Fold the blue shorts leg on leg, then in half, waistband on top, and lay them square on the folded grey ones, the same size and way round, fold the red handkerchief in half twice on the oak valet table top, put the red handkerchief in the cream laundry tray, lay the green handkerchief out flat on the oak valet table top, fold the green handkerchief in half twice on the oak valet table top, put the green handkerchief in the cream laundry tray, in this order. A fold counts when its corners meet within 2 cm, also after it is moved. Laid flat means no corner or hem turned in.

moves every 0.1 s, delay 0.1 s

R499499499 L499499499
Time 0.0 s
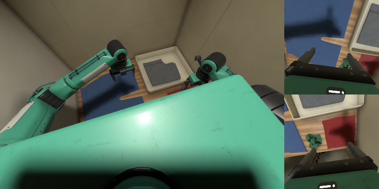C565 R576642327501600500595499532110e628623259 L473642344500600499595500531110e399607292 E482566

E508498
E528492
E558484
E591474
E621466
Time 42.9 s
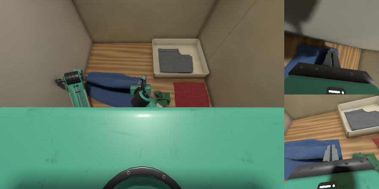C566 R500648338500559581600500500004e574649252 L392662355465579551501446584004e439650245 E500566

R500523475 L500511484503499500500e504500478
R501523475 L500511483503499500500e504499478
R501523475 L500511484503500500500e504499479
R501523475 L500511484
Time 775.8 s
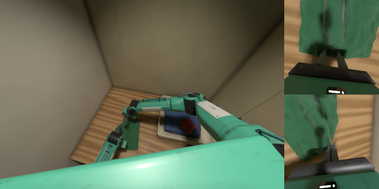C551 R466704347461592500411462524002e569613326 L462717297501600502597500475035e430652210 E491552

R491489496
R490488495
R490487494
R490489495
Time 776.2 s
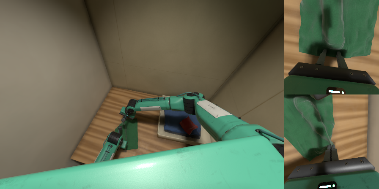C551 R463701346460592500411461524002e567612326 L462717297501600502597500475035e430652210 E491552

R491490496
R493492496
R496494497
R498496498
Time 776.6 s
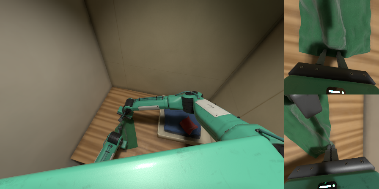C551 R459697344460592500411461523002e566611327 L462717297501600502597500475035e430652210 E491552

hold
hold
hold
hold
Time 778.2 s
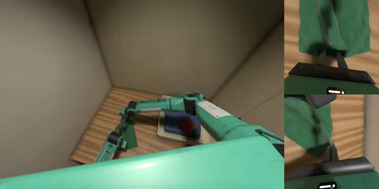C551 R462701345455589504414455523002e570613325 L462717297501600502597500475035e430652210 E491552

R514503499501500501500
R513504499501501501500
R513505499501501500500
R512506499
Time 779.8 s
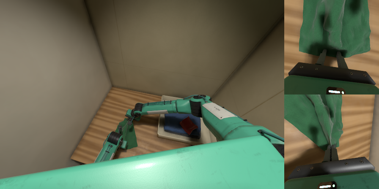C551 R472707346456590506413456523002e577614324 L462717297501600502597500475035e430652210 E491552

R500499499
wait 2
R502500498
R505500498501501499500
R507501498
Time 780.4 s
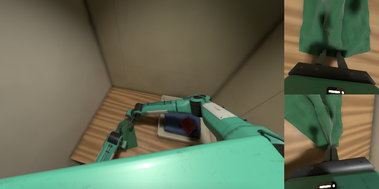C551 R472706346456590506413456523002e577614324 L462717297501600502597500475035e430652210 E491552

R509501498500501498500
R510503498500500497500
R510503498500500497500
R510504498500500497500
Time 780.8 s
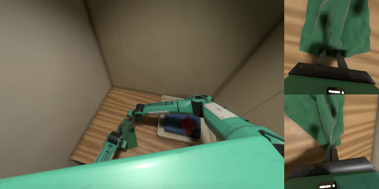C551 R476708345460591507412459523002e579614323 L462717297501600502597500475035e430652210 E491552

R509505499500501496500
R508506499500501496500
R506505499499500497500
R505504499499500498500
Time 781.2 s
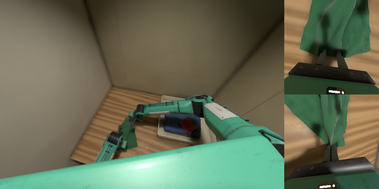C551 R480710345464593507410464524002e579614323 L462717297501600502597500475035e430652210 E491552

R503503500500500498500
hold
hold
hold
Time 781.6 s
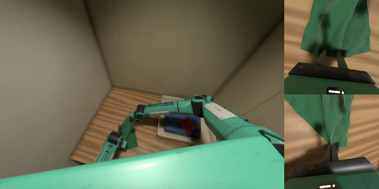C551 R481711345466594506409466524002e579615323 L462717297501600502597500475035e430652210 E491552

R500499499500500500512 L499496499
R500499499500500500518 L499491499
L499486500502500500500
L499483501504500499497
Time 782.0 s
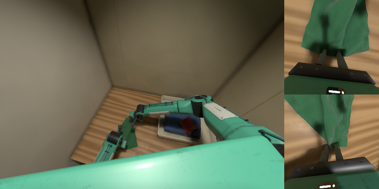C551 R481711345466594506409466524020e579614323 L462714297501600503597500474035e429652209 E491552

L498482504506500499500
R501498499 L497483507508500498497
R502493500499500499500 L496485509508500498500
R502488501498499498500 L494486510508500498497
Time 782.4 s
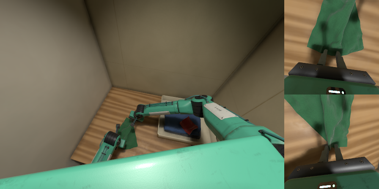C551 R481711345467594506409466524020e579614323 L461708300503599512597500475029e427651207 E491552

R502484504497499496500 L494488512508500498500
R503484505496499494500 L493490513508500498497
R501485507495499492500 L492492516508500498500
R500489508495500492500 L491494518508500498496
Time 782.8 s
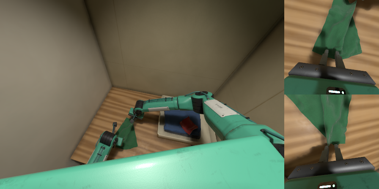C551 R482705347473596501407473524020e578611326 L458703305506597523597500474023e424650205 E491552

R498492509496500492500 L491496518507500499500
R498494508496500493500 L493497516505500499500
R498496507497499495500 L495498512504500499500
R498498505498500497500 L496499509503500499500
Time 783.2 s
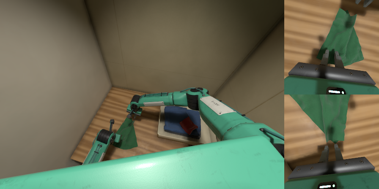C551 R481702351483598495404485526020e572607329 L455702313508595531597500475019e422650207 E491552

R499499502499500498500 L498499504
hold
hold
hold
hold
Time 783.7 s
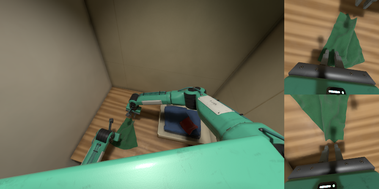C551 R481702352486599493404488525020e568607330 L454702314508594533597500475019e421650208 E491552

hold
R501500499
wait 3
R498501501501500498496 L500502505500500500496
R495503503502500496500 L500504511499500500500
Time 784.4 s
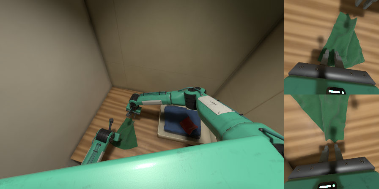C551 R481702352486599493404488525020e569607330 L454702315508594533597500475019e421650208 E491552

R492507505502500494496e476499501 L500508516498500500500
R492510505502500493496e472500500 L501511518498500501497
R494514504503500493500 L501515518497500501500
R497517503504501493497 L502517516497500501497
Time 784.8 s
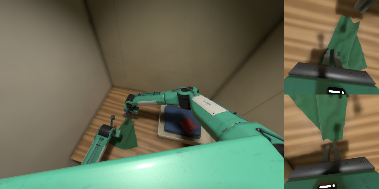C551 R478706354495600496403496525012e560607330 L454706322508595530597500475012e423652215 E491552

R499519501504501495500 L502518512497500501500
R499518499503500498497 L502517509497500501497
R500515498503500500500 L501513505497500501500
R501510499502500500500 L501509502498500500497
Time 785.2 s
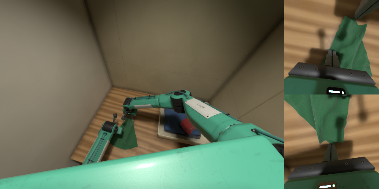C551 R477715355500600501403500526001e552611327 L455714327506597525597500475002e426653224 E491552

R500505499 L501505501
R500501499
hold
hold
hold
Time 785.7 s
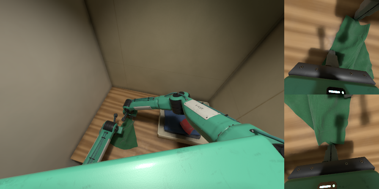C551 R477716354500600502403500526001e551612326 L455716327507597524597500475000e426653225 E491552

L500500499
R501500499
L500501499
R500500499
R500500499 L501501500
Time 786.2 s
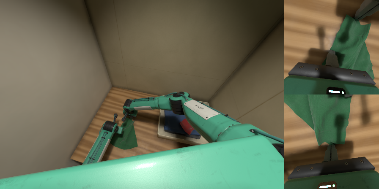C551 R477717354500600502403500526001e551612326 L454717327507597524597500475000e426653225 E491552

hold
R501500499 L501501500
R501501500
hold
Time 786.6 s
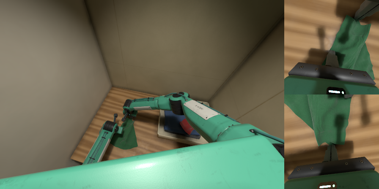C551 R477717355500600502403500526001e550612326 L455717328507597524597500475000e426653226 E491552

hold
R501500499
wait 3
R503500499 L500500499
R507500499
R510500499 L500501499
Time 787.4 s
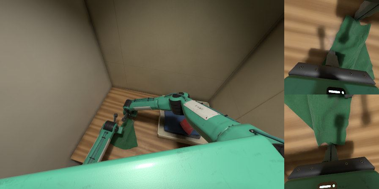C551 R477718355500600502403500526001e551612326 L455717328507597524597500475000e426653226 E491552

R512500498 L499501499
R513500498 L498501499
R514500498 L498501499499501501500
R513500497 L498501499
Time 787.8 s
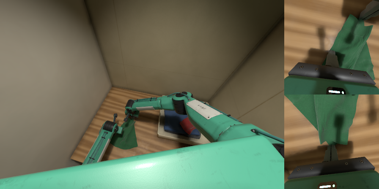C551 R482717354500600502403500526001e557612327 L454717328507597524597500474000e425653226 E491552

R513500497501500499500 L497501500
R513500496
R514500496 L497501499
R514501496 L497501499
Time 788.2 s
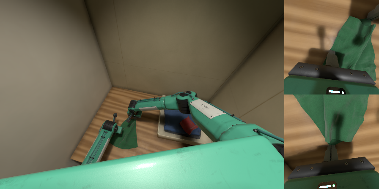C551 R488717353501600503403500526001e562611327 L453717328506597524596500474000e425653226 E491552

R513501496 L497501499
R513500495 L496501500
R513500494 L495501500
R513501494 L495501500
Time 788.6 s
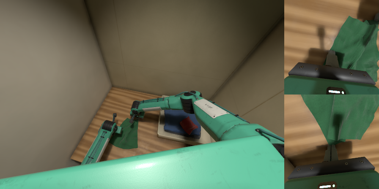C551 R493717352501600503403500526001e567611327 L452717328506597524596500474000e424653226 E491552

R512501493 L495501499
R512500493 L495501499
R512501492 L495501500
R512501492 L496501500
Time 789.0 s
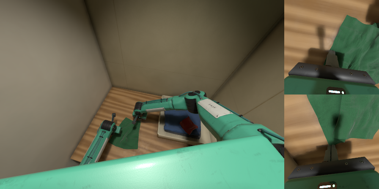C551 R498717349501600503403500526001e573611327 L450717329506597524596500474000e423653226 E491552

R512501492 L496501500
R511501492 L495501499
R511501492 L495501499
R510501491 L496501499
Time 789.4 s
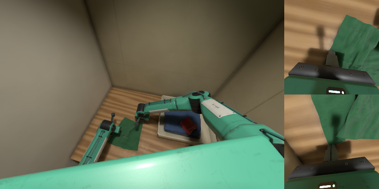C551 R501717347501600503403500526001e576610327 L449717329506597524596500474000e422652227 E491552

R508501492 L497502500
R507501493 L497501500
R505501495
hold
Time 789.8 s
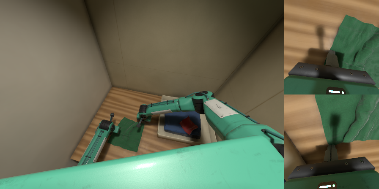C551 R505717344501600503403500526001e580610326 L447717329506597523596500474000e421652227 E491552

hold
hold
hold
L500493499
L501486501499499499500
